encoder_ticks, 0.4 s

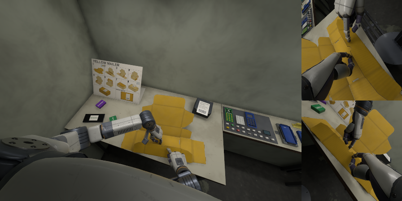R joints -29 13 -31 115 -15 -42 15, 287 -51 899, 9 4 -99, 91 40 10, 0, tips 33 78 95, 29 114 120, 5 40 64, -10 37 58, -22 38 55. L joints 21 29 -57 98 41 -72 -30, 378 103 895, -6 36 -93, -15 92 37, 0, tips 32 -78 95, 27 -112 121, 5 -40 64, -10 -38 58, -22 -38 54. Torso joints 937. Head 18 52. Camera 117 23 1641, 59 19 -79, 31 -95 0
1714,2196,1694,3356,1879,1574,2216,0,33,78,95,29,114,120,5,40,64,-10,37,58,-22,38,55,2283,2378,1402,3158,2512,1230,1707,0,32,-78,95,27,-112,121,5,-40,64,-10,-38,58,-22,-38,54,937,2254,2640

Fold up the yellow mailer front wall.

1701,2288,1668,3403,1943,1598,2180,0,33,78,94,29,115,119,5,40,65,-10,37,59,-22,37,55,2285,2372,1392,3151,2502,1218,1710,0,32,-78,95,33,-113,120,5,-40,64,-10,-38,58,-22,-38,54,936,2254,2640
